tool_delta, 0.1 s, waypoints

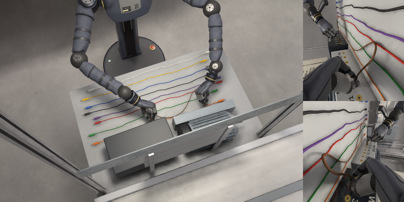R -25 1633 559, 24 64 -73, 94 5 35, 0, tips 17 36 124, 16 56 125, 7 44 70, -10 41 62, -21 40 56. L 279 1633 649, 25 65 -72, 96 -5 29, 0, tips 17 -37 125, 16 -53 126, 7 -44 64, -10 -41 57, -22 -41 52. Base. Camera 1688, -1 93 38, 100 2 0

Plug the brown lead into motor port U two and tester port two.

R502499492501500499503t500497500i500503500m500500501r500500500l500500500 L500501493500500500505t499506499i499490499m500500508r500501507l501502506 B500500500
